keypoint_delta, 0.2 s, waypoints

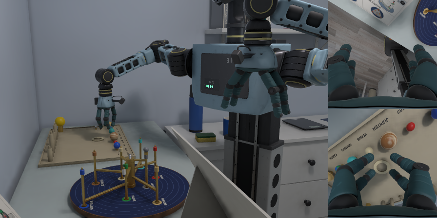R -259 365 1380, 0 100 -1, -25 -1 -97, 29, tips 19 -23 131, 19 22 131, -19 23 131, -19 -23 131. L 204 141 699, 0 100 0, -70 0 71, 112, tips 19 66 131, 19 -66 131, -19 -66 131, -19 66 131. Base. Camera 448, 0 21 98, 100 0 0

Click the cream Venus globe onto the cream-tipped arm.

R501506534501500505498501497t500500500i500500500m500500500r500500500 L500500500 B500500500
